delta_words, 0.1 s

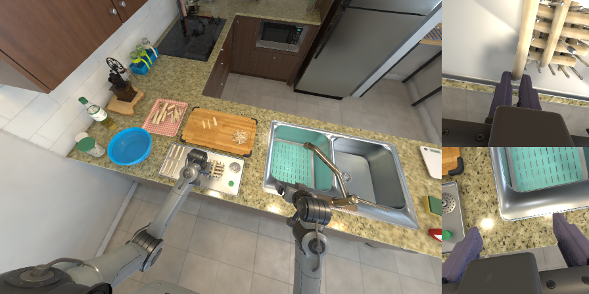R 292 653 137, 13 87 48, 97 0 -26, 94. L -99 807 254, 0 100 1, 97 0 -25, 13. Base. Head 15 63. Camera 1814, 0 89 45, 100 0 0

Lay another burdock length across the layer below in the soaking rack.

R right 0 L right 18 down 1 near 14 tipaway 0 close 2 B500500500
